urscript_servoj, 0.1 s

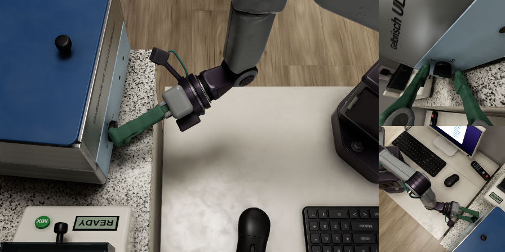R joints 47 55 123 -28 -75 69, 433 -316 55, 92 -31 -24, -33 -27 -90, 52. Camera 544 -47 700, -28 -29 -92, -71 71 -1
servoj([0.8142, 0.9665, 2.1529, -0.4871, -1.3081, 1.2116])
rq_move(124)

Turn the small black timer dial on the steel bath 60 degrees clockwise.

servoj([0.8054, 0.9498, 2.2531, -0.4676, -1.3844, 1.1642])
rq_move(113)
